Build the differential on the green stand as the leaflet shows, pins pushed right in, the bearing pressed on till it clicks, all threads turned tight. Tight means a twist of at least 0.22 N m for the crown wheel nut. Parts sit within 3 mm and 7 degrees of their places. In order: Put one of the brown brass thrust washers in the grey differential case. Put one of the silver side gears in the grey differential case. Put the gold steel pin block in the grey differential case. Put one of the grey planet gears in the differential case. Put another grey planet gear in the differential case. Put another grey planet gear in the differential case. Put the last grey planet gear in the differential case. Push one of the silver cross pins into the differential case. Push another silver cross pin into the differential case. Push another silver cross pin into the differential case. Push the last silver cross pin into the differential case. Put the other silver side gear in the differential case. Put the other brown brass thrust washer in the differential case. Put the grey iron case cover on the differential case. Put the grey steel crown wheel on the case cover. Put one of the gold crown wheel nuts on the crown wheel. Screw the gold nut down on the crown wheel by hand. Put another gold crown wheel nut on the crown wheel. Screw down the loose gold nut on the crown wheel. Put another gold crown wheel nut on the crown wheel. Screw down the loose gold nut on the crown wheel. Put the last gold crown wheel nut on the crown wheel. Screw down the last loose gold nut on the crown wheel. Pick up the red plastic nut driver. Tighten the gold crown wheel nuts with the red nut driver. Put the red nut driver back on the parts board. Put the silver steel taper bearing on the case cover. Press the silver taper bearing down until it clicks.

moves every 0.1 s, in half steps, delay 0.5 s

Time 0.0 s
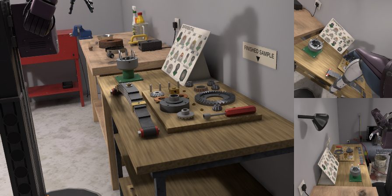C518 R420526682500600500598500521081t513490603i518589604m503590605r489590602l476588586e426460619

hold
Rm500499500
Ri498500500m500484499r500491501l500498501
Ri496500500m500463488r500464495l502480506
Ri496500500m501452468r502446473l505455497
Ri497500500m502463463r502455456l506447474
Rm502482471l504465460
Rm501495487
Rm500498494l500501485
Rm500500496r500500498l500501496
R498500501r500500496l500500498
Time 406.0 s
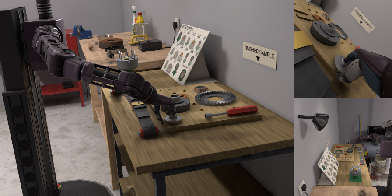C518 R510619553515598508589483543019t513517605i513562605m505537563r492534555l482533550e423561553

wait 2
Rt500504499i500496499
R502496504t500508499i500492499m500500498r500500498l500500498
Rt501512497i501488497m500500497
R502498504t501512497i501489497r500500497
Rt501511497i502489497m500500497l501500498
Ri501490498m500500497r500500498
Rr500500498l501500498
Ri501489497m500500497r500500498l500500498
Rt501511498r500500498l500500498
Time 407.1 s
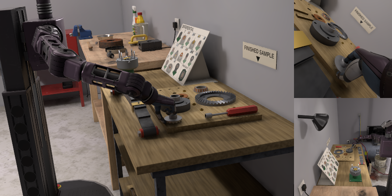C518 R511619553515599508589483543010t513524603i513555604m505537560r492534554l482533548e423561553

hold
Rt501511497m500500498r500500498l500500498
hold
hold
Ri502488497m500501498r499501499l500501499
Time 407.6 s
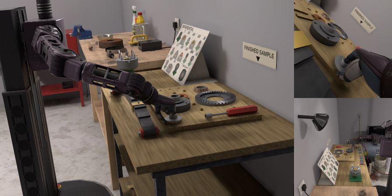C518 R511619553515598508589483543009t513525604i513555605m505537556r492533550l482533545e423561553

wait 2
R496498502499500498500t500505499i500494499
R494498501t500499500i499500500m500499501r501499500l500499500
R490498498t500498500i500502500
R488500497501500497500t500498500
R487502495503500492500
R487502495504500489500
R488502499506500486500
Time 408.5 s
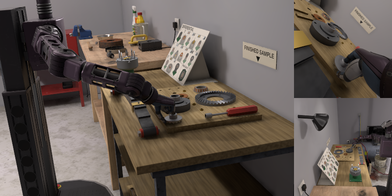C518 R511619553516598507589482543010t513525604i513557605m505538553r492534548l482534543e422561553

R491504500506500486500i500498499
R493502499506502488500
R497500499i500498499
R498500501501500497500
R499500503
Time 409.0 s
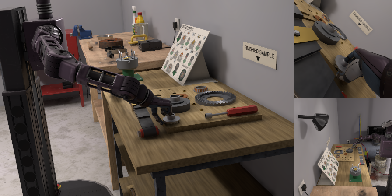C518 R508619552523597510587475542013t513523604i513559605m505537553r492533548l482533543e418561551

hold
hold
hold
Ri500499500
hold
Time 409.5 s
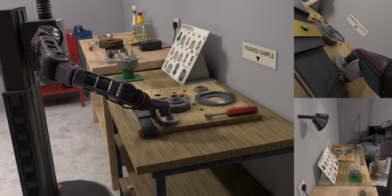C518 R508620551528595513586469541012t513523604i513558604m505537553r492533548l482533543e417562551

hold
R499498503i500500501m500500509r499501507l500500507
R502498504t500505499i500496499m500500507r499501506l500500505
Rt501510498i501491498m500500503r499501502l500501502
Rt501512497i501488497m500500497r500500498l501501498
Rm500500497r500500498
Rt500509498i501491498m500500497r500500498l501501498
Rt500509498m500500497r500500498l500500498
Ri501493498
Rt501511497m500500498r500501498l500500498
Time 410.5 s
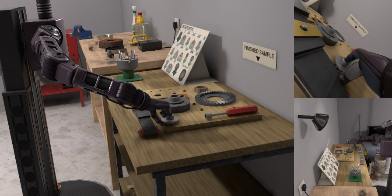C518 R508620551528595513586469541007t513526603i513555604m505537559r491534553l482533548e417562551

Rm500501498r500501498
hold
Rr500501499l500501499
hold
Rr500501499
